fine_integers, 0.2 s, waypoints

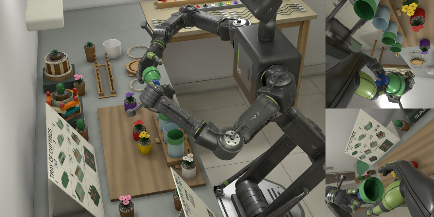R 466 -65 312, 0 100 1, 76 0 -65, 89, tips 15 -5 125, 24 99 125, 7 99 125, -10 40 66, -21 39 60. L 466 45 313, 1 -100 0, 59 0 81, 23, tips 14 -27 124, 24 -64 125, 6 -66 125, -10 -43 56, -22 -42 51. Base. Camera 707 1524 1301, -14 -80 -59, -98 20 -4
46601,-6494,31172,-14567,-6740,-6804,8898,1462,-531,12455,2385,9869,12547,651,9865,12528,-970,4028,6617,-2116,3904,5978,46624,4475,31320,15129,5074,-4869,2332,1438,-2674,12425,2385,-6375,12502,642,-6638,12476,-975,-4340,5556,-2159,-4160,5079,0,0,0

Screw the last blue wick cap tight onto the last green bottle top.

46543,-6579,31261,-13782,-8650,-8740,8886,1468,-609,12434,2388,9864,12549,649,9850,12530,-972,4032,6619,-2074,3877,5990,46668,4405,31311,14474,7233,-7049,837,1737,-4974,11725,2205,-5321,12184,603,-5452,11994,-987,-4366,5535,-2118,-4161,5079,0,2,0
